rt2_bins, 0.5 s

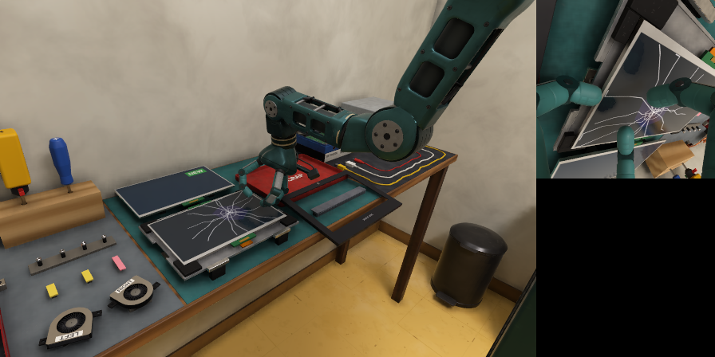R 442 77 863, 0 49 -87, 1 87 49, 48, tips 0 -34 137, 27 16 136, -27 16 136. Base. Camera -53 534 1269, 64 -62 -45, -67 -74 6

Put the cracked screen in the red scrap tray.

0 128 138 184 192 127 129 179 128 130 128 128 128 128 128 128 128 128 128 128
